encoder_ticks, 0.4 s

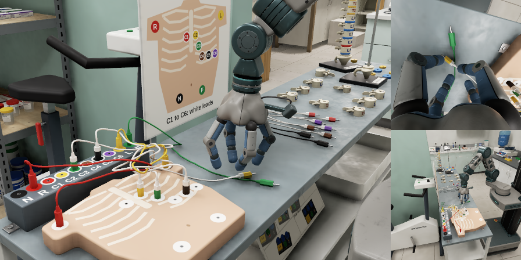R joints 65 -80 23 117 -4 36 -39, 475 -35 50, 5 7 -100, 54 84 8, 73, tips 0 -48 157, 18 0 157, 0 44 159, -18 0 157. Torso joints 549. Base. Camera 35 651 459, 58 -72 -39, -78 -63 0
2787,1134,2310,3383,2005,2455,1600,73,0,-48,157,18,0,157,0,44,159,-18,0,157,549,0,0,2048

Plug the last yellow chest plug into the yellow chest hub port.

2808,1113,2363,3369,2004,2420,1586,70,0,-48,157,18,0,157,0,42,157,-17,0,157,549,0,0,2048
